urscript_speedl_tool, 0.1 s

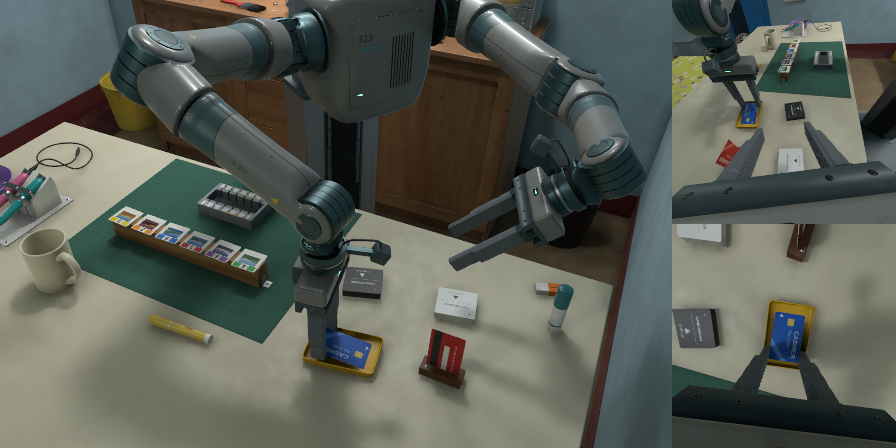R -22 761 658, -1 100 0, -29 0 -96, 53. L 199 640 749, -76 64 10, 14 0 99, 74. Camera 787, 0 62 78, 100 0 0

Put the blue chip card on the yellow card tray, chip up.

speedl(in_tool([-0.001, 0.003, -0.008, 0.00, 0.00, 0.00]), a=5) # right
rq_move(123) # right
speedl(in_tool([0.000, 0.000, 0.000, 0.00, 0.00, 0.00]), a=5) # left
rq_move(108) # left
